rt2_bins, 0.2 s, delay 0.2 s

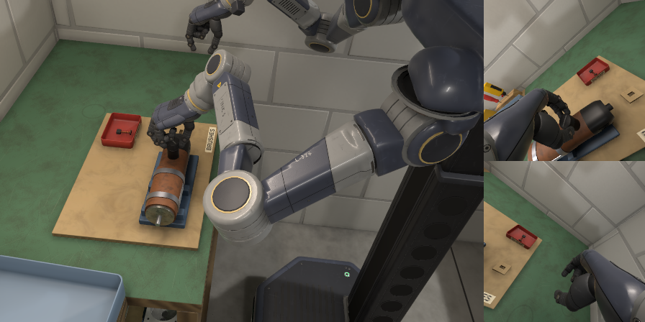R 483 -287 1055, 6 0 -100, 100 -5 6, 17, tips 15 25 124, 15 70 126, 7 44 74, -10 40 66, -21 39 59. L 503 10 989, 0 1 -100, -100 1 0, 21, tips 17 -29 124, 24 -65 125, 6 -66 125, -10 -40 64, -21 -40 57. Base. Camera 338 762 1685, 1 -72 -70, -99 -8 8

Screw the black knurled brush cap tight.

0 128 128 128 128 128 128 211 128 128 128 128 128 128 128 128 128 128 128 128 128 128 128 128 128 127 128 128 62 240 128 127 127 128 129 128 128 129 128 128 128 127 128 128 127 128 128 128
